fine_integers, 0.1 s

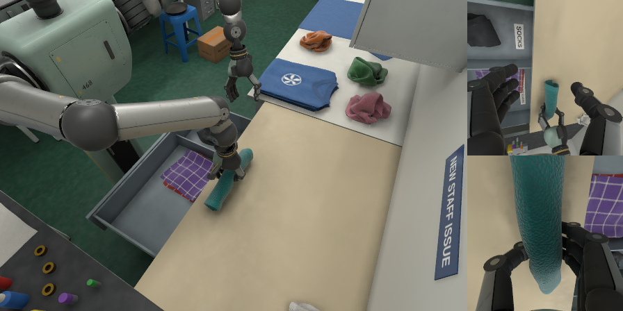R 565 22 834, 1 2 -100, -100 1 -1, 25, tips 0 -21 144, 23 21 147, 0 21 147, -23 21 147. L 483 295 952, 25 -20 -95, 97 5 25, 80, tips 0 49 145, 23 -48 147, 0 -48 147, -23 -48 147. Base. Camera 832 -357 1592, -32 49 -81, 87 49 -4
56506,2215,83365,-21992,22118,190,2477,0,-2100,14420,2303,2113,14700,0,2147,14671,-2303,2065,14718,48255,29526,95169,19636,20180,530,7957,0,4926,14517,2303,-4779,14670,0,-4800,14659,-2303,-4778,14698,0,0,0

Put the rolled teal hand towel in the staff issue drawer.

56391,2025,84679,-22091,21928,174,2390,0,-2100,14520,2303,2030,14643,0,2045,14648,-2303,1977,14658,48262,29524,95153,19635,20178,529,8022,0,4968,14514,2303,-4817,14669,0,-4838,14658,-2303,-4815,14697,-6,1,-1
